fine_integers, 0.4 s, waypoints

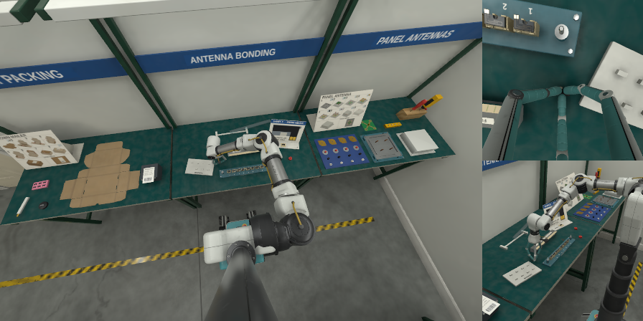R 570 77 12, 1 0 -100, 36 93 0, 5, tips 0 -9 199, 8 4 199, -8 3 199. Base. Camera 39 -14 1160, 41 -6 -91, -16 -99 0
56996,7663,1164,5736,30836,6,466,0,-890,19941,766,423,19898,-789,325,19942,0,0,0

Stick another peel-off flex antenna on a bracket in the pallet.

56633,8003,1032,4466,31078,93,495,0,-884,19927,784,443,19904,-721,603,20017,11,14,0
